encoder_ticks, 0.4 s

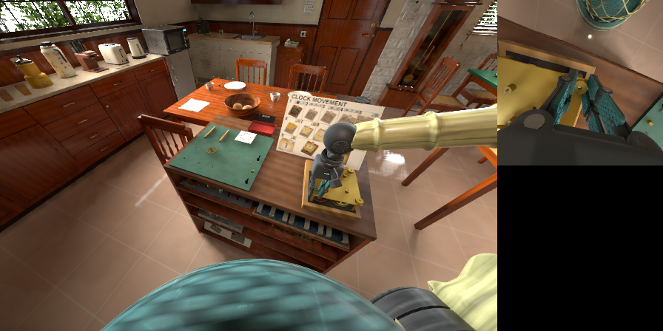R joints 151 63 26 141 -79 -69 86, 465 -300 105, -1 0 -100, 41 91 0, 20. Torso joints 605. Base. Camera 131 -10 605, 70 -8 -71, -11 -99 0
3764,2764,2349,3652,1154,1264,3023,20,605,0,0,2048

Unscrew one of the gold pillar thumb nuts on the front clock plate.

3741,2786,2381,3651,1148,1242,2480,12,604,0,0,2048
